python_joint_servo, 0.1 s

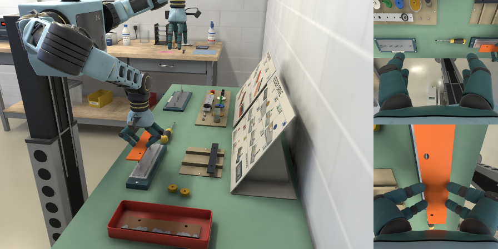R joints 95 50 -126 129 -109 63 82, 333 -171 80, 1 1 -100, -100 1 -1, 32, tips 19 -24 109, 19 24 110, -19 25 110, -19 -23 109. L joints 113 58 -90 121 -69 100 -26, 380 199 355, 0 0 -100, 0 -100 0, 112, tips 19 66 131, 19 -66 131, -19 -66 131, -19 66 131. Torso joints 837. Base. Camera 638 -1050 577, -16 90 -41, 98 18 0
right.servo_j([1.666, 0.876, -2.205, 2.243, -1.908, 1.092, 1.438])
right.gripper.move(0.032)
right.move_thumb(0.019, -0.024, 0.109)
right.move_index(0.019, 0.024, 0.110)
right.move_middle(-0.019, 0.025, 0.110)
right.move_ring(-0.019, -0.023, 0.109)
left.servo_j([1.975, 1.021, -1.575, 2.104, -1.211, 1.751, -0.454])
left.gripper.move(0.112)
left.move_thumb(0.019, 0.066, 0.131)
left.move_index(0.019, -0.066, 0.131)
left.move_middle(-0.019, -0.066, 0.131)
left.move_ring(-0.019, 0.066, 0.131)
torso.move(0.837)
base.move(0.000, 0.000, 0.000)

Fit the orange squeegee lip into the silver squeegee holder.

right.servo_j([1.608, 0.872, -2.210, 2.220, -1.956, 1.076, 1.445])
right.gripper.move(0.017)
right.move_thumb(0.019, -0.018, 0.106)
right.move_index(0.019, 0.012, 0.104)
right.move_middle(-0.019, 0.012, 0.103)
right.move_ring(-0.019, -0.008, 0.101)
left.servo_j([1.975, 1.020, -1.576, 2.105, -1.213, 1.751, -0.454])
